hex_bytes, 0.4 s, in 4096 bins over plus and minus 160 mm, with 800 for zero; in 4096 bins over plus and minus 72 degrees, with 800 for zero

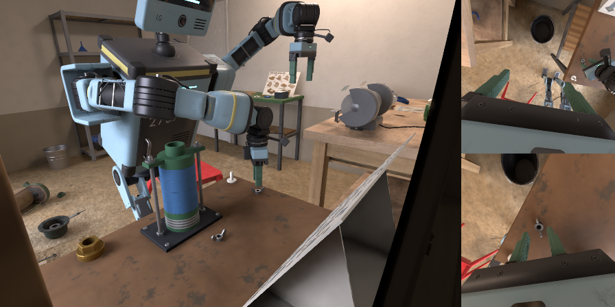R 79 372 768, 1 100 0, 6 -1 -100, 36. L 256 73 978, 0 100 0, -68 0 -73, 110. Base. Camera 422, -1 34 94, 100 2 0

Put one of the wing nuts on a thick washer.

8088198588007FF80BAD3800800800800800800000800800800
